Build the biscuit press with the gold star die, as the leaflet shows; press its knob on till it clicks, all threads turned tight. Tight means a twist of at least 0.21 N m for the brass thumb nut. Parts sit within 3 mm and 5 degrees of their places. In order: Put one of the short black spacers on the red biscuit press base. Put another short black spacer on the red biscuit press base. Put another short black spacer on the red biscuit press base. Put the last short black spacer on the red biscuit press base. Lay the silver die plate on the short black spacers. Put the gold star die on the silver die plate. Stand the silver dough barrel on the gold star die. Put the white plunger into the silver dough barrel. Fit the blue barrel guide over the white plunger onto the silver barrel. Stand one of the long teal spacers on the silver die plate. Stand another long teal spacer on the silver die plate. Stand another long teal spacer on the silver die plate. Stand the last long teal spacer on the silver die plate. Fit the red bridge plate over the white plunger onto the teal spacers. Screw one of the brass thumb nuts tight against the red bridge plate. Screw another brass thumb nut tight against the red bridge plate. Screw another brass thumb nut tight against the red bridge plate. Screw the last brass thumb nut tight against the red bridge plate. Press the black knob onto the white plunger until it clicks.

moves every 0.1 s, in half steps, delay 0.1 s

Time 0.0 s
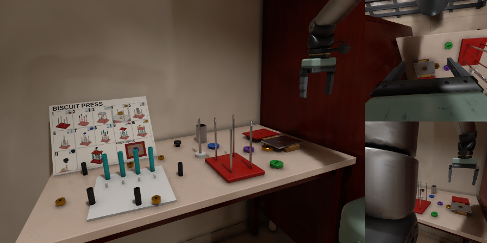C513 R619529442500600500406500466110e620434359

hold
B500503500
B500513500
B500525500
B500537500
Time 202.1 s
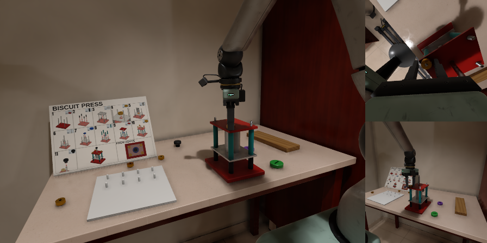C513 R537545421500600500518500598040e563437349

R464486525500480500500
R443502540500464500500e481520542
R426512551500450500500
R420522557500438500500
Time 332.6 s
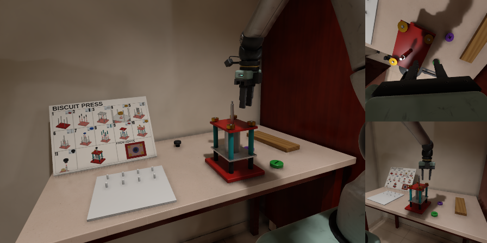C513 R553536447492599507568500573040e567442362

R431532587512504513500e486538563
R429538582515504512500
R429540577516506513500
R425542576516506515500
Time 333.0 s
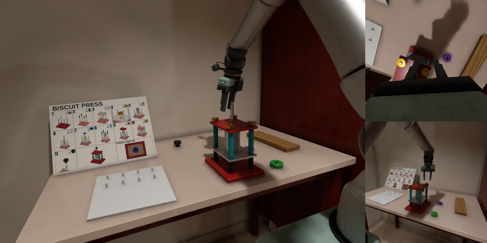C513 R538543466483597516571500571040e563451376

R423546575514504514500
R424548573514504514500
R425548571516504513500
R424548567516504513500
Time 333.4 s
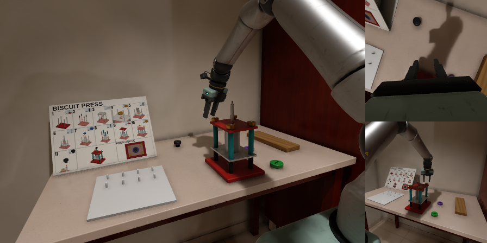C513 R522553482474593527573501568040e557464387

R421550565515504512500
R421554564515504512500
R422556562513504511500
R422556555511504511500
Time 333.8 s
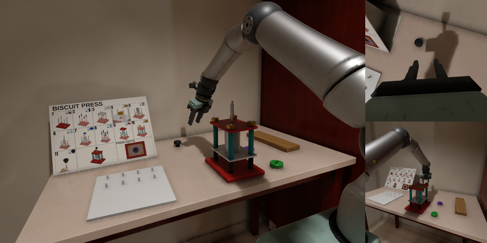C513 R507562495468588536575500566040e551475395

R421558548512504509500
R431552533510502506500
R448544518507502505500
R471538508
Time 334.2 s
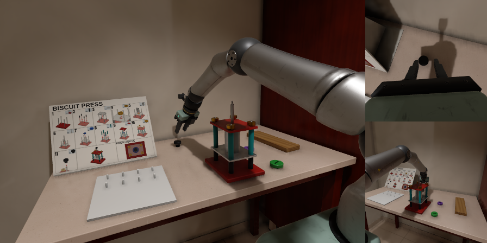C513 R490576506463583543576500565040e542496402

R487536501
R496520500
hold
R500500500
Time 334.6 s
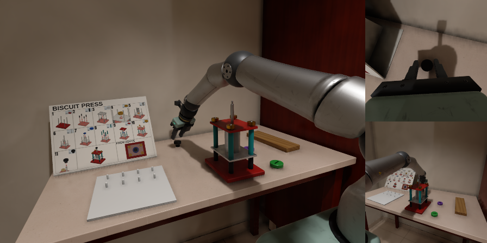C513 R487581506463582544577500564040e541500402

hold
hold
R502514501500500500520
R502528501
R502532501
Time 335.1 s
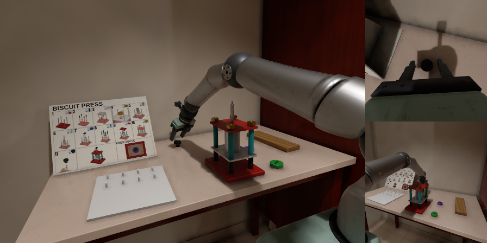C513 R487584506463582544577500564060e541501403

R502528501
R500518500
hold
R500500500
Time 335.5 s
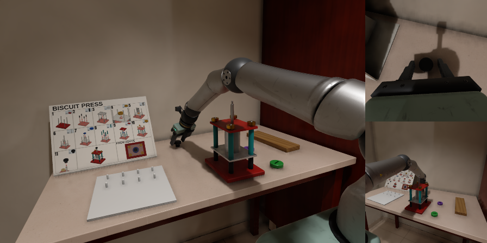C513 R487588506463582544577500564060e541504404

hold
R500500500500500500460
R500500500500500500460
R500500500500500500460
R500500500500500500490
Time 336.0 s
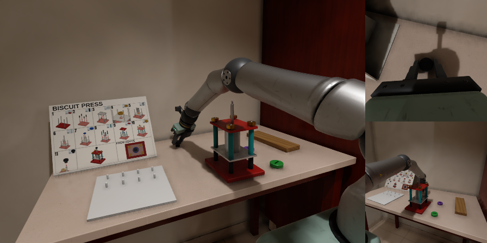C513 R487588506463582544577500564036e541504404

R500500500500500500490
R500500500500500500490
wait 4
R503474499
R505446493
R518426477500498500500e522422483
R531420460e536400475
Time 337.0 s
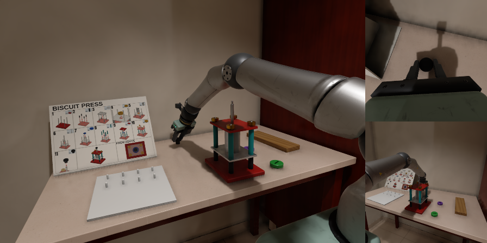C513 R488583506463582544577500564036e541500403

R541418450500496500500e542392465
R544422442
R548428439498496499500
R551432436498494499500
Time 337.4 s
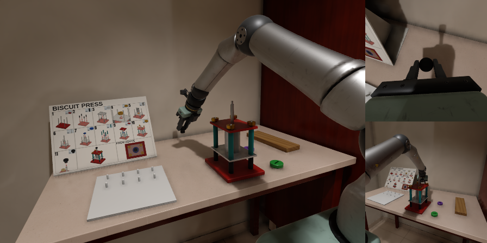C513 R497563494462581544575500566036e552471392

R552434434498494499500
R552436434500494500500
R552438432
R555440431498496499500
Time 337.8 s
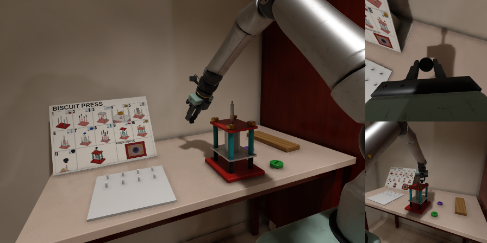C513 R507550481460581542572499569036e561458383

R553440431498494499500
R555440431497494501500
R556442429497494501500
R556444429
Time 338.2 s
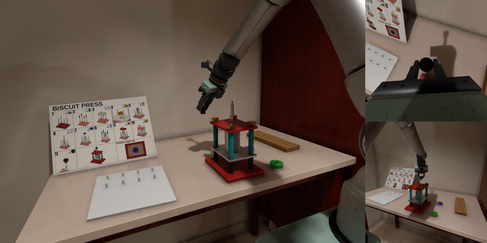C513 R519537466459582541570500571036e570445368

R558444430500496500500
R556446429500494500500
R556448429
R554454433498496499500
